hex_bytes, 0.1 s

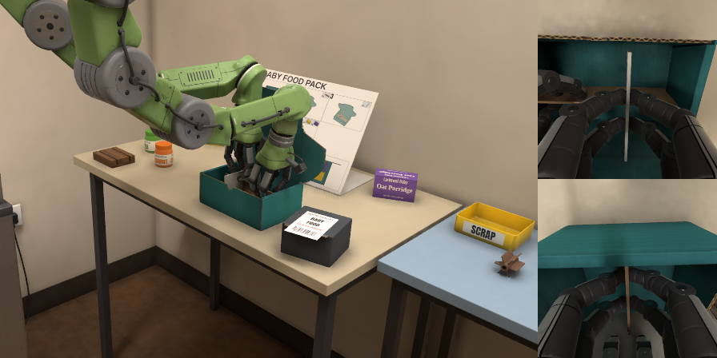R 22 570 1319, -18 97 17, -69 0 -73, 0, tips 18 -7 146, 18 7 146, -18 8 146, -18 -7 146. L -36 543 1375, 0 100 0, -73 0 68, 0, tips 18 7 146, 18 -7 146, -18 -7 146, -18 7 147. Base. Camera 1427, 2 37 93, 100 -5 0

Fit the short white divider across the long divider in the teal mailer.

800800800800800800FFF800800800800800800800800800800800800806802845800800800FFF800800800800800800800800800800800800800800800
